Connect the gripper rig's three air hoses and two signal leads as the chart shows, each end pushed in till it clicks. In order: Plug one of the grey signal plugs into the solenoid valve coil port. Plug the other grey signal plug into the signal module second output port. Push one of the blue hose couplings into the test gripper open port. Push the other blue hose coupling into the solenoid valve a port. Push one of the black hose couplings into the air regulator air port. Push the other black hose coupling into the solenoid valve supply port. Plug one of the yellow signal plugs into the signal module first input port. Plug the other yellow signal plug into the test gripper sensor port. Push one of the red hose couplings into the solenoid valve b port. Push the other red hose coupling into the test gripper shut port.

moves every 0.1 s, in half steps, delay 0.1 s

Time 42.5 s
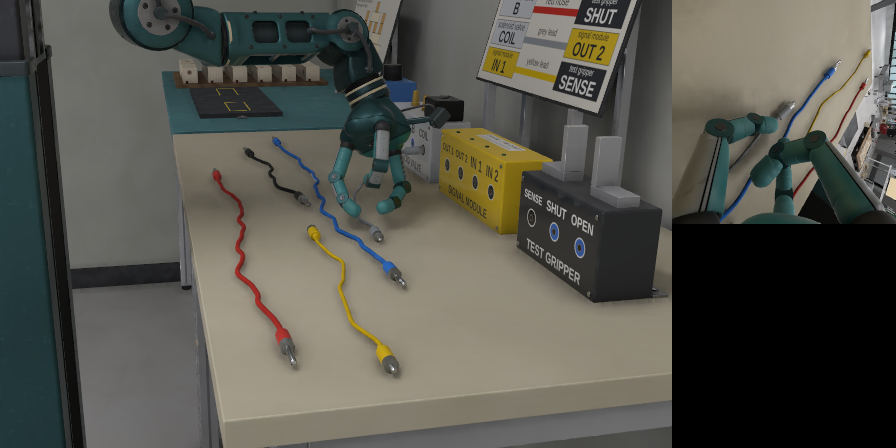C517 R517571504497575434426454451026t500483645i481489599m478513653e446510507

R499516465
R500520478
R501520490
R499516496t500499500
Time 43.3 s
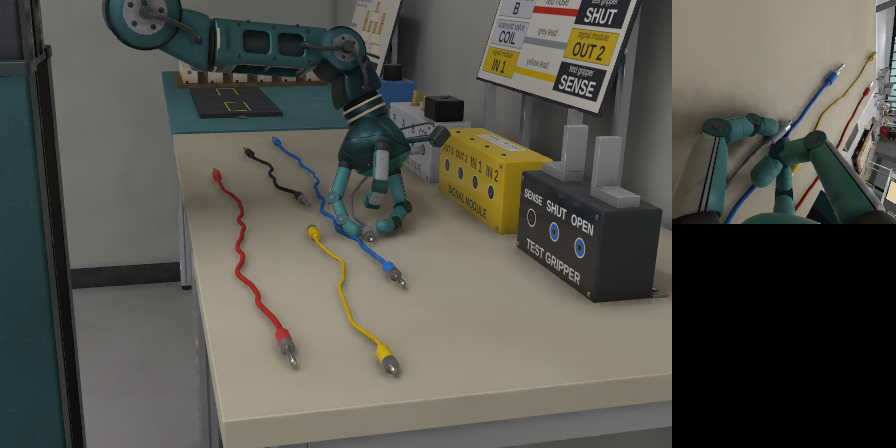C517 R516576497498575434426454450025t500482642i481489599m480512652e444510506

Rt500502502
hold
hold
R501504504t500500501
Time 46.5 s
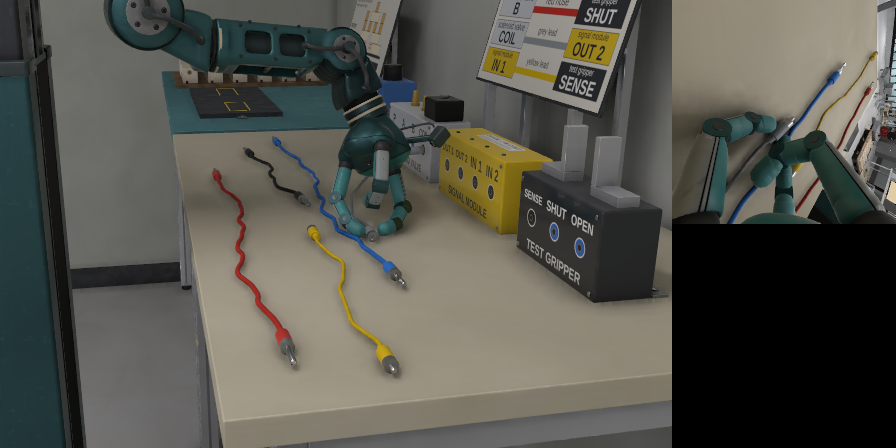C517 R517576499498575434426454450024t500480645i481489599m483510652e444510507

Rt500497499
hold
hold
R501500504
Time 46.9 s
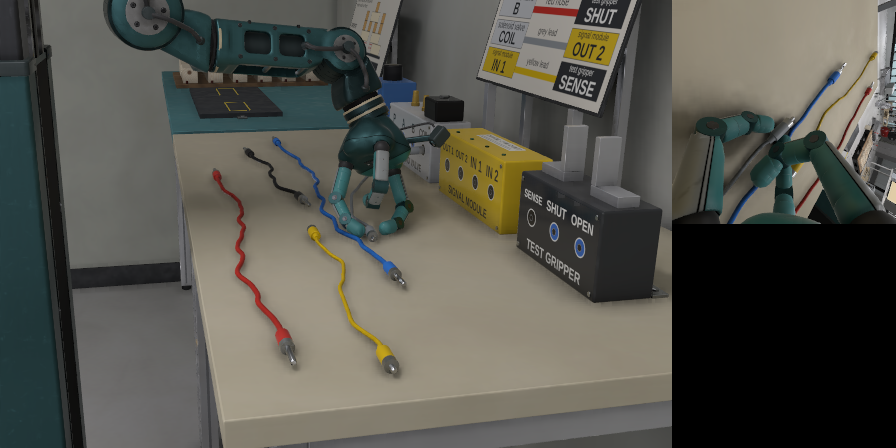C517 R517576499498575434426454450025t500478643i481489599m483510652e444510507

R502498506
R502502506t500505503
R501504502t500506503
R498504501t500507502
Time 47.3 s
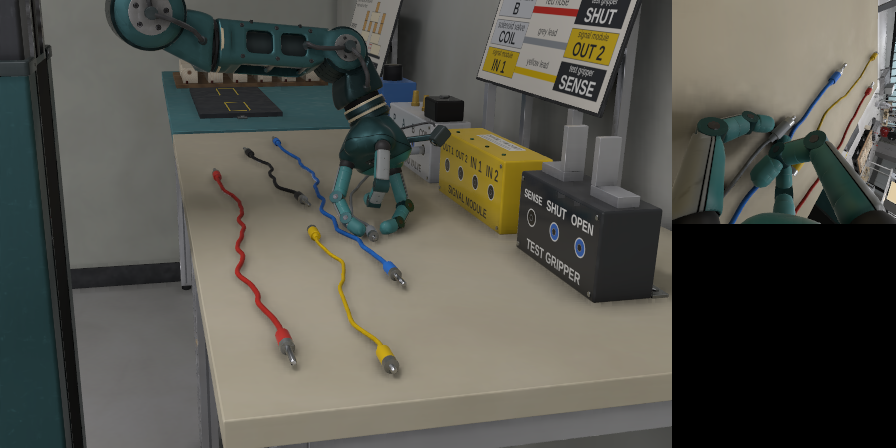C517 R517576499498575434426454450024t500480645i481489599m483510652e444510507

R500504500t500508500
Rt500502500
Rt500496501
Rt500504500
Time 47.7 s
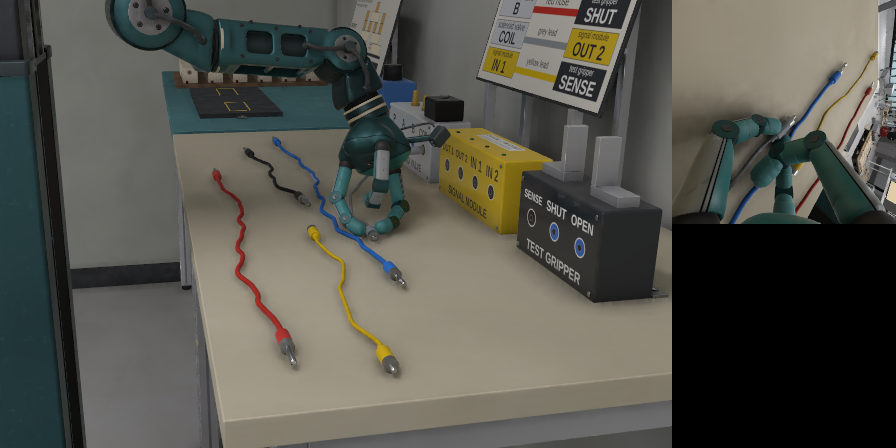C517 R517576499498575434426454450020t500486646i481489599m484509651e445510507

Rt500510499m505497501
Rm508495497
Rt500512496
Rt500515492
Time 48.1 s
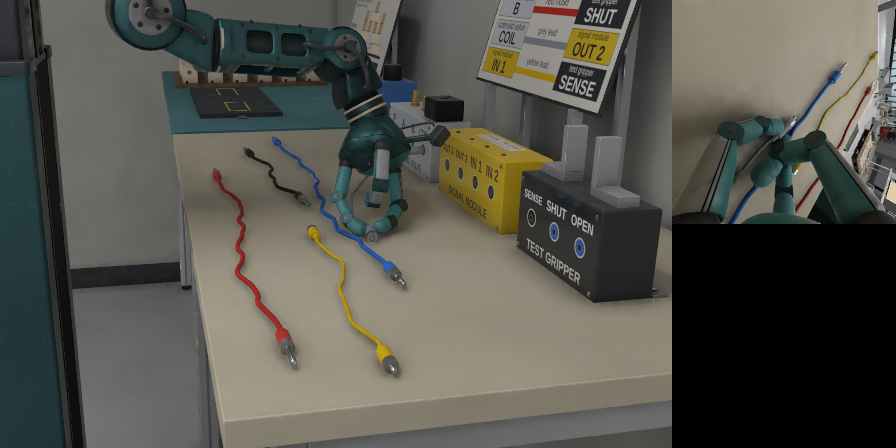C517 R517576500498575434427454450016t500490648i481489599m484509652e445510507

Rt500514492
Rt500512493
Rm510495496
Rt500510494m510495497
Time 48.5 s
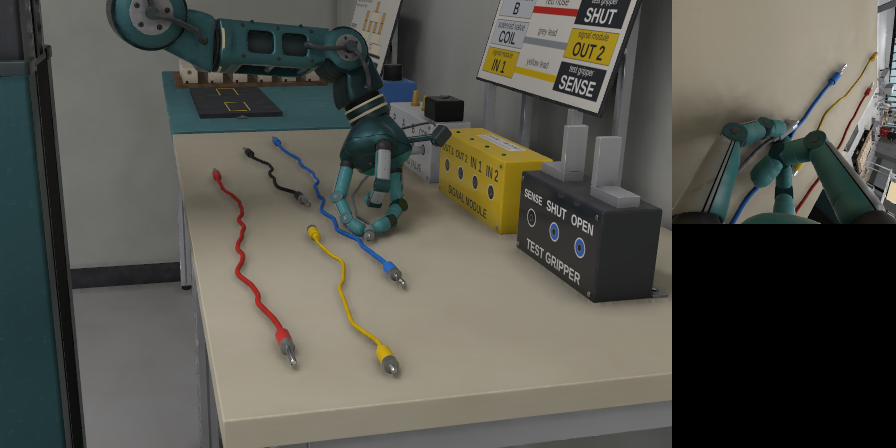C517 R517576499498575434427454450016t500494647i481489599m482510652e445510507

Rm510496496
Rm510496496
hold
hold
Rt500492501m501500501
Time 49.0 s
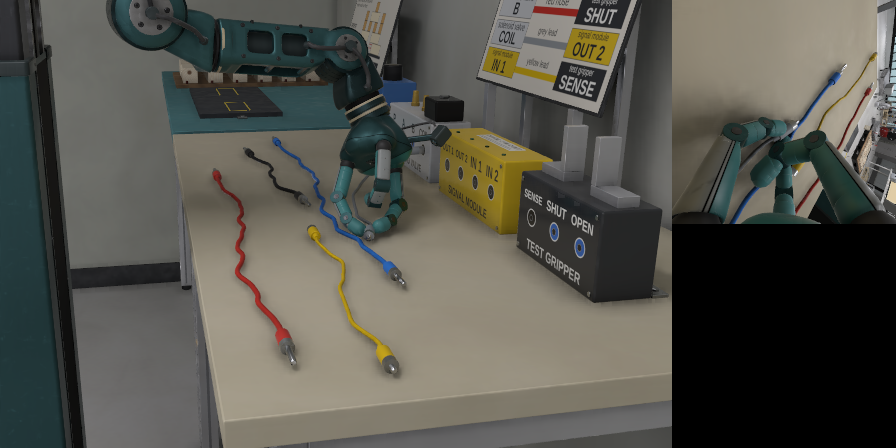C517 R517576499498575434426454450016t500494647i481489599m482510652e445510507

hold
Rt500492501
Rt500492501
Rt500492500
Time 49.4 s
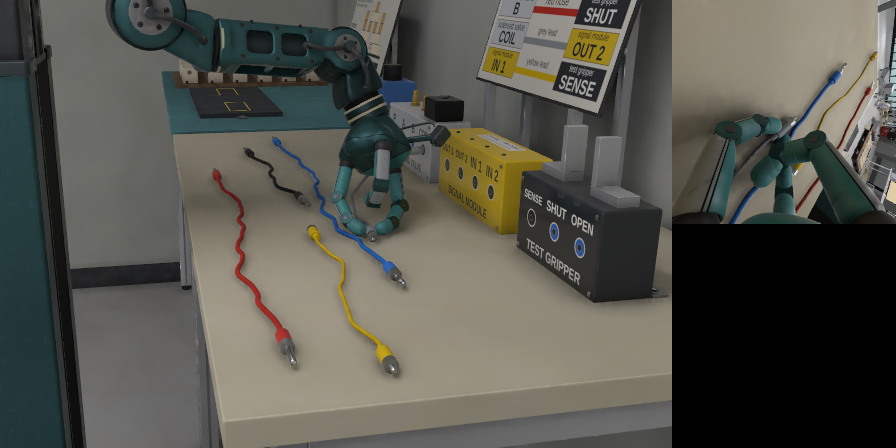C517 R517576500498575434427454450019t500486648i481489599m484509652e445510507

Rt500492500
Rt500492500
Rt500493500
Rt500493500
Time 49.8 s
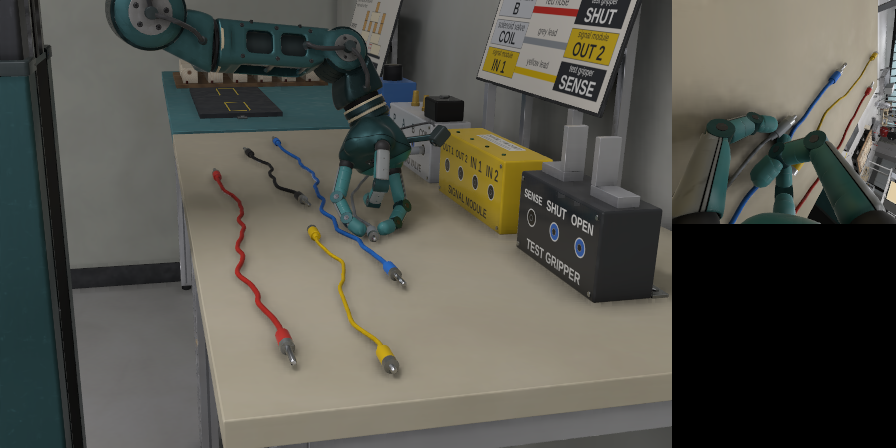C517 R517576500498575434426454450022t500482646i481489599m484509652e445510507

Rt500494499
Rt500497499
hold
R499502498
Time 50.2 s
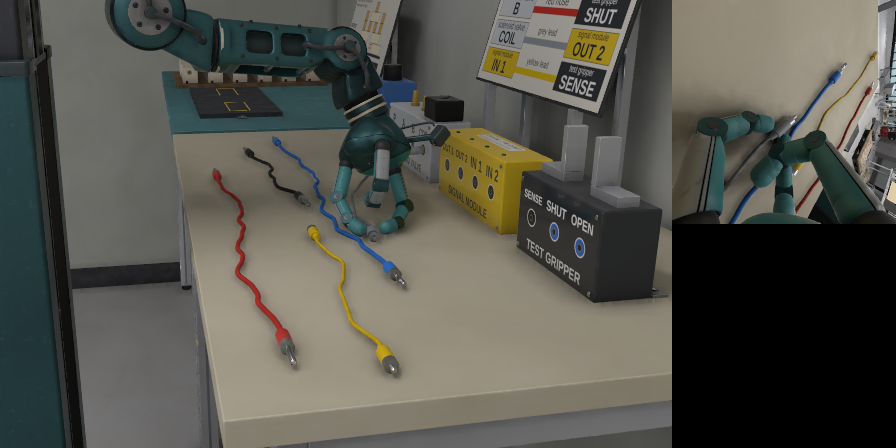C517 R517576500498575434426454450025t500478644i481489599m484509652e445510507

R498484489t500505502
R497466485t500507503
R500470500500502500500t500507501
R503484522500504500500t500502500
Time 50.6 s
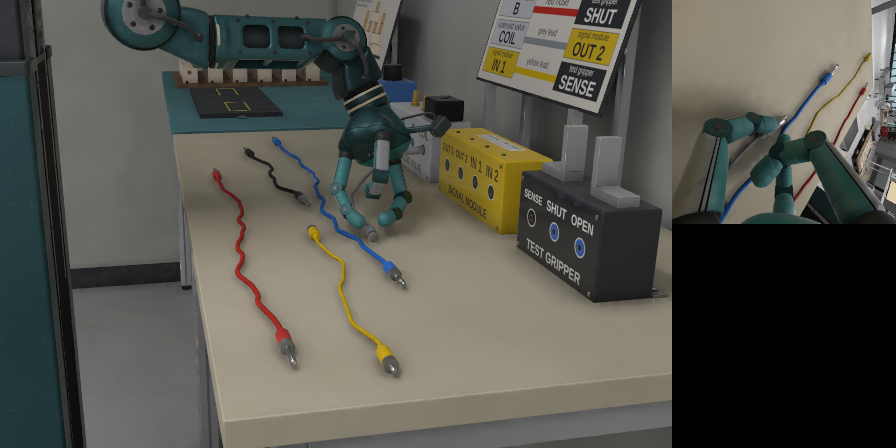C517 R516572498498575434426454450022t500483646i481489599m483510653e443510506

R503492538500504500500t500499500
R503496546498506501500t500498500
R506498542498506501500
R505496533500506500500
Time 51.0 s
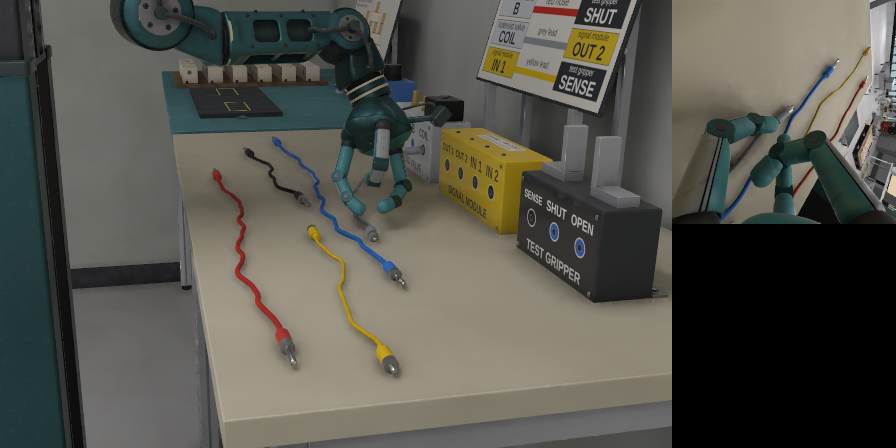C517 R517570506496575434425454453022t500483646i481489599m483510653e446510507

R500498519
hold
hold
hold
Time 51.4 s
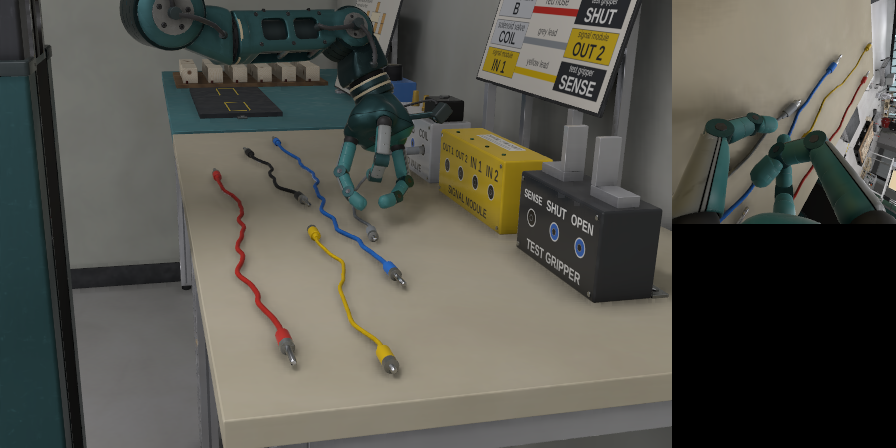C517 R517570509494575434424454455022t500482646i481489599m483510653e449510509

hold
R496502483500494500500
R493506464500490500500
R488510453500486500500
R488512453500486500500
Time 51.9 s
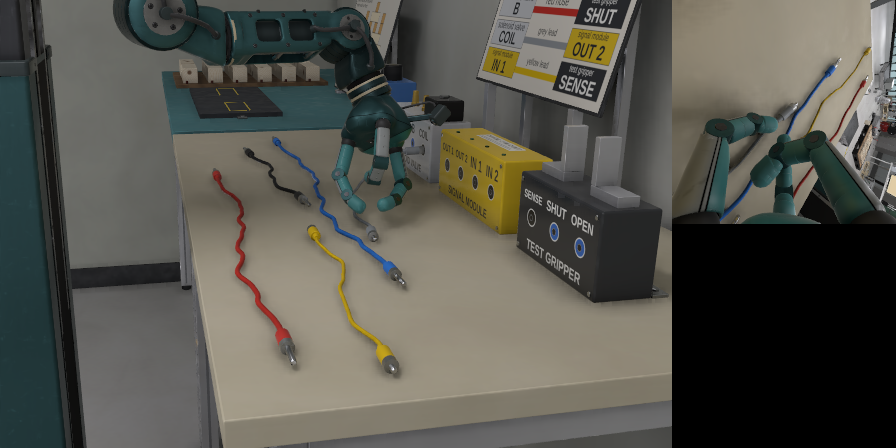C517 R517570506497575434425454452022t500482646i481489599m483510653e446510507

R492516462
R499520477500496500500
R501520490
R501516497t500500499
